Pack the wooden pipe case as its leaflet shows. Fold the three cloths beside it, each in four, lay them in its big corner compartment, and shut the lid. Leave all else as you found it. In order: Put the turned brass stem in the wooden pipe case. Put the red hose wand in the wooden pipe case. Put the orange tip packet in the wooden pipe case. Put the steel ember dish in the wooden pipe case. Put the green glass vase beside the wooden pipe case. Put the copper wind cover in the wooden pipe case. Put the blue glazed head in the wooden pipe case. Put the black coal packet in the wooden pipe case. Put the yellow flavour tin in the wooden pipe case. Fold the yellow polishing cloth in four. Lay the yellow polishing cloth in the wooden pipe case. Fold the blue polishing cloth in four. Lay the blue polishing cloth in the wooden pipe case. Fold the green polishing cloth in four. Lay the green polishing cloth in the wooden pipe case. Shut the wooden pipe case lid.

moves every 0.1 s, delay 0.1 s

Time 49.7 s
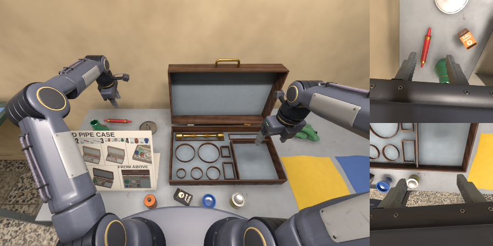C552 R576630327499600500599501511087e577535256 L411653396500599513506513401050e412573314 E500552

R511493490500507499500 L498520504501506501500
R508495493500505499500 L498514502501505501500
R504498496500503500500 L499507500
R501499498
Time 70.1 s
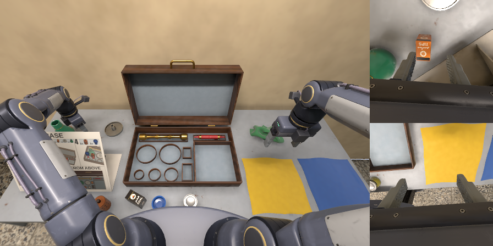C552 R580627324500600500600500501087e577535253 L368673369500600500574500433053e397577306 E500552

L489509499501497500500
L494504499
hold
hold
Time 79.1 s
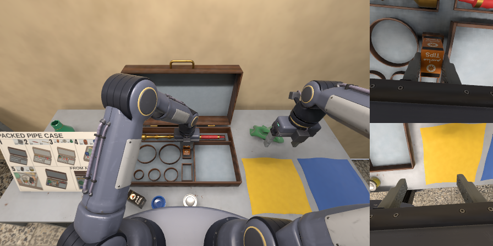C552 R580627324500600500600500501087e577535253 L498681351500600500600500501033e468562312 E500552

hold
L500503499
L500506499
L500507499
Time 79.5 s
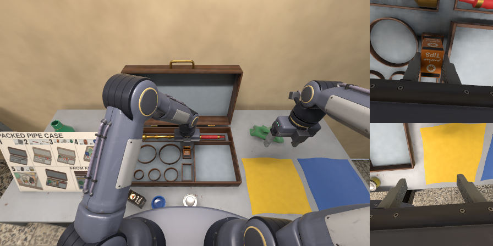C552 R580627324500600500600500501087e577535253 L499683351500600500600500501033e469562313 E500552

L500505499500501499500
hold
L499500499
hold
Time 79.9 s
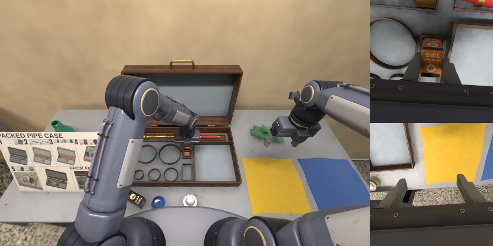C552 R580627324500600500600500501087e577535253 L499684351501600500600499501033e468563313 E500552

hold
L499500499
L499501499
L499502499
L499503499
L499503499
L499504500
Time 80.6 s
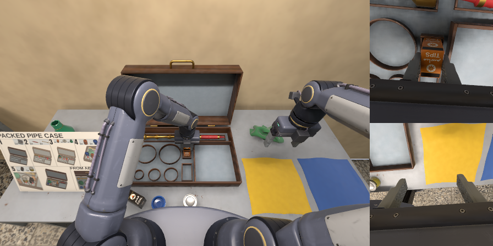C552 R580627324500600500600500501087e577535253 L499685351500600500600500501033e469564314 E500552

L499504500
L500504499
L500504499
L499505499500500501500
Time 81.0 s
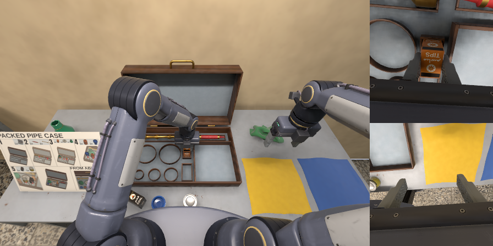C552 R580627324500600500600500501087e577535253 L499687351500600500600500501033e470566315 E500552

L499505499
L500504499
L499502500
L499499499
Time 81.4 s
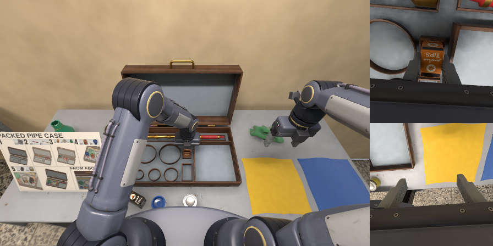C552 R580627324500600500600500501087e577535253 L499689351499600500600501501033e470567315 E500552

hold
hold
hold
hold
hold
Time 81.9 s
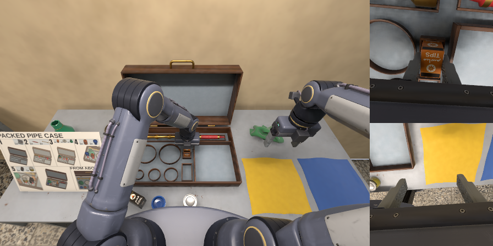C552 R580627324500600500600500501087e577535253 L499689351499600500600501501033e470567315 E500552

L499499500500499500511
hold
hold
hold
hold
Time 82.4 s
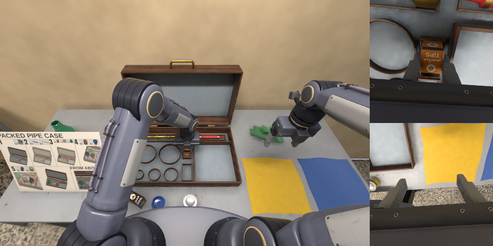C552 R580627324500600500600500501087e576535253 L499689351499600500600501501037e470567315 E500552

hold
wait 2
L500493499
L500486499500501499500
L500480498
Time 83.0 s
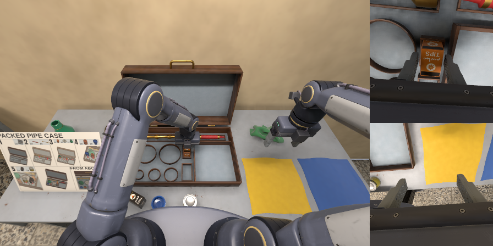C552 R580627324500600500600500501087e576535253 L499687351499600500600501501044e470566315 E500552

L499480498
L499482499
L499487499
L499492499
